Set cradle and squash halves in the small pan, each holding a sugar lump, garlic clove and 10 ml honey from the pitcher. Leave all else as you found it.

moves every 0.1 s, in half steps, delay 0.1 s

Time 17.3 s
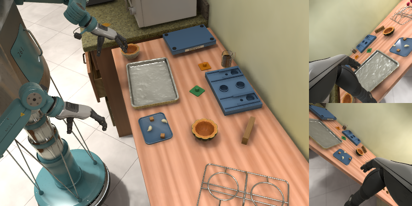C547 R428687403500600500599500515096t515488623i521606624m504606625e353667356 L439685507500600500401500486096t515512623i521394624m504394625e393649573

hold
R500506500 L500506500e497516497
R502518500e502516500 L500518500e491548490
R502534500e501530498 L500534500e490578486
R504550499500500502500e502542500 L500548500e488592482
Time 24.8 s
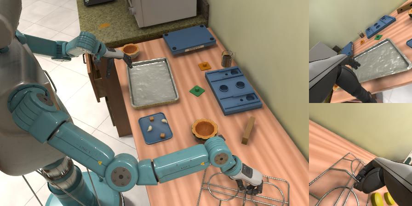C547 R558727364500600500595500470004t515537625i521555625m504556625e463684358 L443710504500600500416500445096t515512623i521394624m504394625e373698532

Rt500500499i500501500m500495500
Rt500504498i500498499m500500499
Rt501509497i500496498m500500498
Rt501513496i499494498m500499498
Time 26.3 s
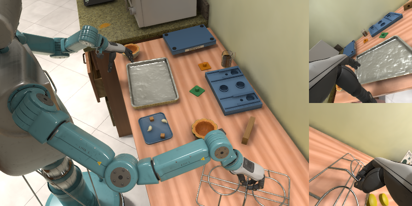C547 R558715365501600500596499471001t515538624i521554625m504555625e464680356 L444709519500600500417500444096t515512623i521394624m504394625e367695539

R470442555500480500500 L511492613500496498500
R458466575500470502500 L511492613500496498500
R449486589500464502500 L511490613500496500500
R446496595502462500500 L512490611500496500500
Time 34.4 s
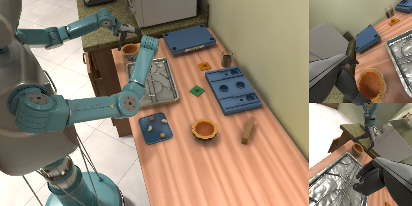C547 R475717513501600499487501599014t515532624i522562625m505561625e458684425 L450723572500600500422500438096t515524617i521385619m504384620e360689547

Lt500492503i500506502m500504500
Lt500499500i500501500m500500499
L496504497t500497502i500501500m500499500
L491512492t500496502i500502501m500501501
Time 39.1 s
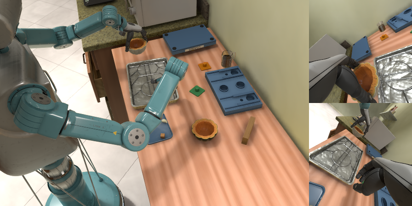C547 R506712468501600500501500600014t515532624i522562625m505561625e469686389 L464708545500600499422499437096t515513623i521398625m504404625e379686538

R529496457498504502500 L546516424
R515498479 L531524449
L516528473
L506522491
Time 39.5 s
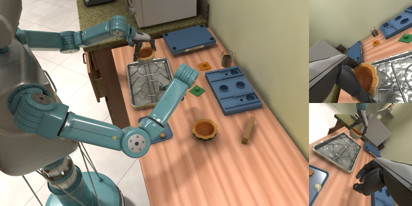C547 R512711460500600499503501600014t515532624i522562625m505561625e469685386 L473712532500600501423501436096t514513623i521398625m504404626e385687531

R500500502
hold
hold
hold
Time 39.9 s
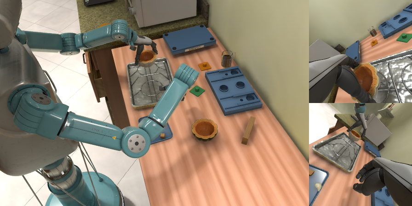C547 R512711460500600499503501600014t515532624i522562625m505561625e469685386 L473714531501600500423501437096t514513623i521398625m504404626e385688531

Lt501472505i499515503
L500500500
L500510500
L500522500500500502500
L502534500
L502540498
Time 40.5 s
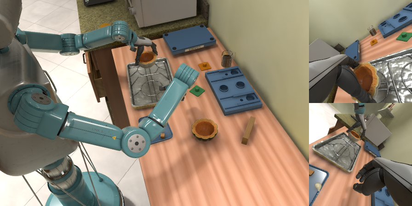C547 R512711460500600499503501600014t515532624i522562625m505561625e469685386 L473718532500600500423500437096t514513623i521398625m504404626e385689530

L500542500
L500538500
L500528500e494504501
L500520498
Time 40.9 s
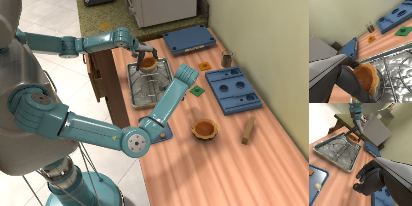C547 R512711460500600499503501600014t515532624i522562625m505561625e469685386 L473726532500600500423500437096t514513623i521398625m504404626e383692529

L500508500
hold
L500500500
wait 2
Lt501486503i499508502m500506500
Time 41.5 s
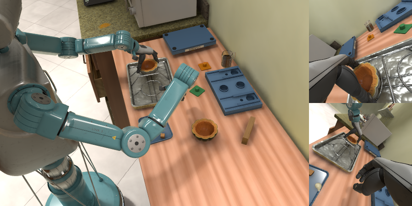C547 R512711460500600499503501600014t515532624i522562625m505561625e469685386 L473728531500600500423500437096t514513623i521398625m504404626e383692529

Lt499500500i500501500m500501500
Lt500501500i500499500m500499500
Lt500501499i500499500m500498500
Lt500501499i500498500m500497500
Lt500502498i500499499m500497500
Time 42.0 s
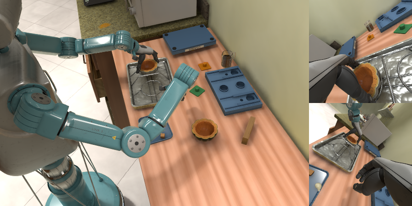C547 R512711460500600499503501600014t515532624i522562625m505561625e469685386 L473728531500600500423500437096t515516622i521395625m504402626e383692529

Lt500508495i500490495m500489498
Lt500505497i500488494m500488497
Lt500502498i500489494
Lt501498501i500495497
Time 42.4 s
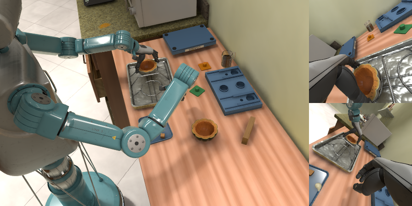C547 R512711460500600499503501600014t515532624i522562625m505561625e469685386 L473728531500600500423500437096t515522618i521390622m504391624e383692529

Lt499496503i500498499
Lt497496502m500499500
Lt501498501
Lt502499500
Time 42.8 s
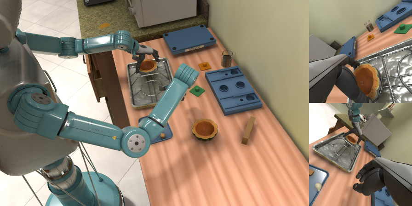C547 R512711460500600499503501600014t515532624i522562625m505561625e469685386 L473728531500600500423500437096t513518620i521390622m504389623e383692529

Lt502500500i500498499
hold
Rt500492502i500511502m499505501
Rt500470502i500534499m499524501
Rt499449494i500554490m499548495
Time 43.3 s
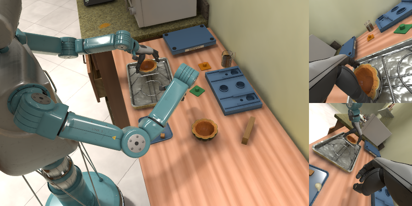C547 R512711460500600499503501600023t515528625i522568626m504564626e469685386 L473728531500600500423500437096t515517620i521390623m504389623e383692529

Rt499446485i499554482m500558485
Rt499459482m501541485
Rt499478485i500517489
Rt501491492i500506495m500510493
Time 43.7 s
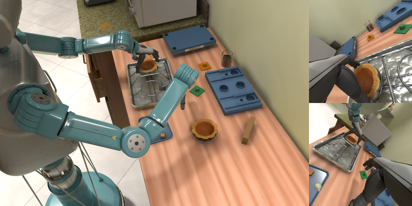C547 R512711460500600499503501600096t514469612i521626610m504623613e469685386 L473728531500600500423500437096t515517620i521390623m504389623e383692529

Rt502496496
R500500498t501503503i500497503m500498503 L500498500
R509502488t500509508i500491508m500490509 L500484500
R520506471502502500500t500512509i500488510m500488510 L497466504498502500500
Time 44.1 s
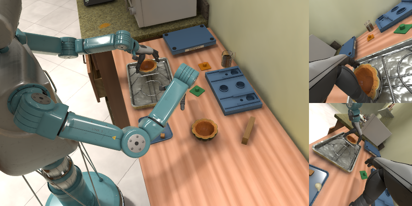C547 R512711459500600499503501600096t515466609i521628609m504627611e469685385 L473727531500600500423500437096t515517620i521390623m504389623e383691529

R535510448502506500500t500511507i500489508m500494504 L490450516500508500500
R549512431500506498500m500495503 L479444534500514500500
R558514418500506498500t500499500i500498500m500498500 L461460559500524500500
R559518414500508500500t500497498i500497501m500496502 L448484581500532500500
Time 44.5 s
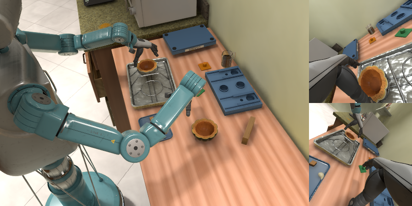C547 R520714448501600500506500600096t515478617i521616618m504617619e469684379 L470717536500600500418500442096t515517620i521390623m504389623e379689536

R556524418500508500500i500499501m500499501 L440500592500536500500
R549530429500506500500t500502501 L440502592498538500500
R532534452i500501499 L443500588498536500500
R517532475500502500500t500506503i500498501m500498501 L448500581500532500500
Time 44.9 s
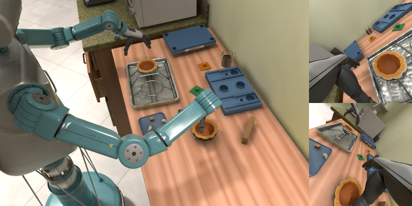C547 R531719432500600500511500599096t515476617i521615619m504616620e470682375 L458717555500600500406500466096t515517620i521390623m504389623e363686547

R506522491t500501501i501500500m500499500 L460500565500526500500
Rt500501500i500499500m500499500 L473500543500518500500
Rt500499500i500501500m500501500 L485500521
Rm500501500
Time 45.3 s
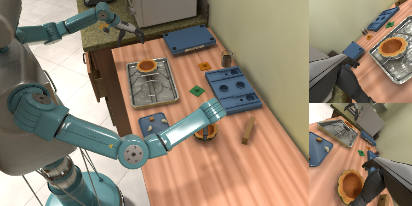C547 R532723430500600500512500599096t515479618i521614619m504614620e470683375 L451717567500600500402500481096t515517620i521390622m504389623e358684551

hold
hold
hold
R500510500t500504501i500498501m500499500
R500522500t500509503i500495502m500497501
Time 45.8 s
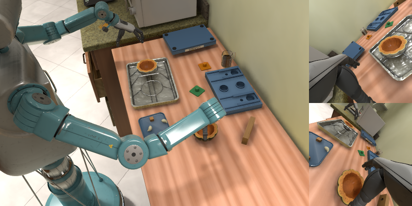C547 R532723430500600500512500599096t515479618i521615619m504615620e469683375 L450717567500600500402500481096t515517620i521390622m504389623e358684551

R500532500t500503501i500498501m500499500
R500536500t500507503i500495502m500498501
R500532500t500514504i500491503m500495501
R500524500t501524505i499485504m500492502
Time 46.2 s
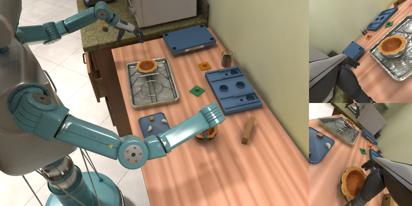C547 R532730430500600500512500599096t515489622i521608622m504612621e469685376 L450717567500600500402500481096t515517620i521390622m504389623e358684551

R500512500t500493498i500504499m500500501
Rt501486496
Rt501484495i500508498
Rt500493498i500503499
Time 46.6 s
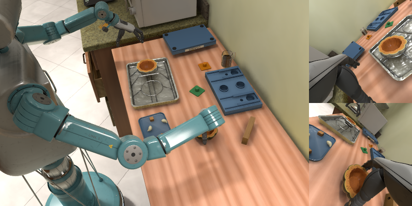C547 R532732430500600500512500599096t515482620i521612621m504612622e468685376 L450717567500600500402500481096t515517620i521390622m504389623e358684551

Rt500499500i500500499
Rt500502500i500498500
Rt500506503i500494503m500497502
R500500500t500508504i500496503m500495503
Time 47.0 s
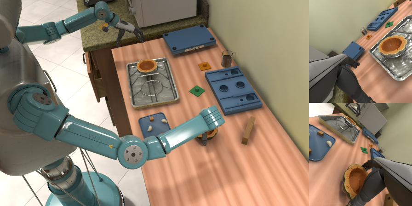C547 R532731430500600500512500599096t515482620i521611621m504612623e468685376 L450717567500600500402500481096t515517620i521390622m504389623e358684551

Rt500506503i500495503m500495503 Li500499499
Rt500507502i500494502m500494501
Rt500501500i500499500m500494500
Rm500495500 Li500498498
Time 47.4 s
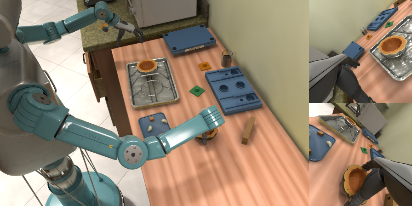C547 R532731430500600500512500599096t515488623i521606624m504604625e468685376 L450717567500600500402500481096t515517620i521392623m504389623e358684551

Rt500499500m500494501
Rt500499500m500494501
Rm500495500
Rt500506502i500497501m500499500
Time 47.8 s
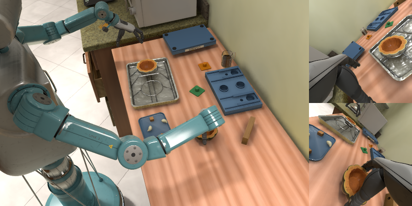C547 R532731430500600500512500599096t515485622i521608623m504599626e468685376 L450717567500600500402500481096t515517620i521393624m504389623e358684551

Rt500517504i500491503m500497500
Rt500527505i500485504m500493500
Rt500528504i499484503m500490500
Rt500528504i499481505m500486500
Ri499481505
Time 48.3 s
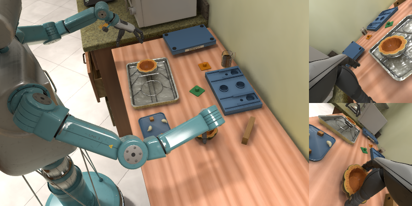C547 R532731430500600500512500599096t515492624i521605624m504600625e468685376 L450717567500600500402500481096t515517620i521393624m504389623e358684551

hold
Rt500528504
hold
R500494498
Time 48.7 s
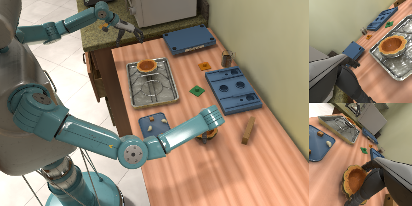C547 R532731430500600501512499599096t515489623i521605624m503598626e468685376 L450717567500600500402500481096t515517620i521393624m504389623e358684551

R500478498
R500454500
R500432502
R494422507500502500500
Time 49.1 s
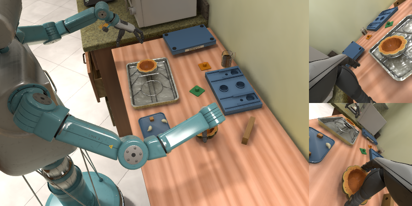C547 R532725430500600500512500599096t515489623i522605625m503598626e469683375 L450717567500600500402500481096t515517620i521393624m504389623e358684551

R486420518500504500500i499482504m502489499
R470434537500508500500
R451454559500512500500
R437476577500516500500
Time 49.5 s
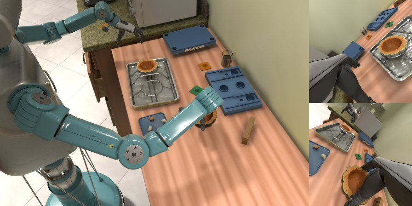C547 R528710435501600500516500599096t515488623i522605625m504597626e470682374 L450717567500600500402500481096t515517620i521393624m504389623e358684551

R431490586500518500500
R429498587500520502500
R429500587502520502500
R429500587502520500500
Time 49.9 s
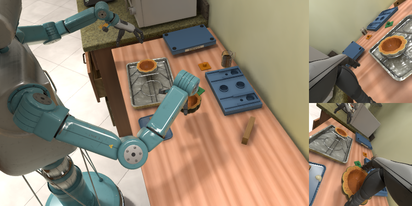C547 R514708453500600499529501596096t515488623i522605625m504597626e467688379 L450717567500600500402500481096t515517620i521393624m504389623e358684551

R429500587502518500500t502531505i497483504m501490500
R429500587500518500500
R429500587500518500500
R429500587500520500500
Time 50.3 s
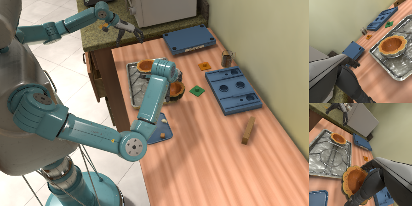C547 R499709471500600500542500591096t515488623i521604625m504597626e465692391 L450717567500600500402500481096t515517620i521393624m504389623e358684551

R429500585500520500500
R432502584502518500500
R435510578502516500500
R449520561500514500500
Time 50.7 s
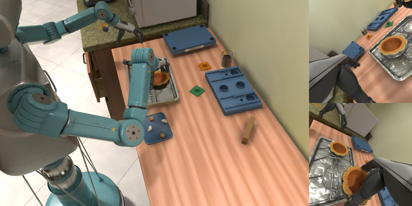C547 R484709489500600500554500584096t515488623i521604625m503597626e460694406 L450717567500600500402500481096t515517620i521393624m504389623e358684551

R470528537500508500500
R487526516500504500500
hold
R500502500
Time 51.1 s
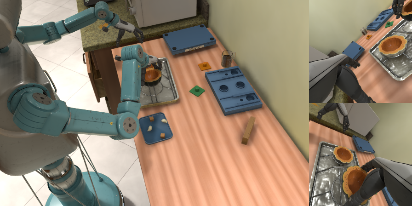C547 R479714496500600500559500581096t515488623i521604625m503597626e457696410 L450717567500600500402500481096t515517620i521393624m504389623e358684551

hold
hold
R502516500
R502536500t500532505i498484504m502491500
R502550500
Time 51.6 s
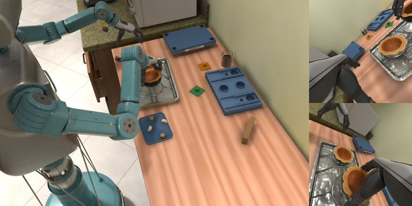C547 R479717496500600500558500581096t515488623i521604625m503597626e456697409 L450717567500600500402500481096t515517620i521393624m504389623e358684551

R500552500
R500544500
R500530500e498506491
R500514500
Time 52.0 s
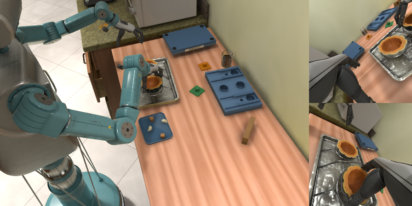C547 R479727496500600500558500581096t515489623i521605625m504598626e454700407 L450717567500600500402500481096t515517620i521393624m504389623e358684551

R500504500
hold
hold
R500500500t500515504i499492503m501495500
Rt500499500i500501500m500499500
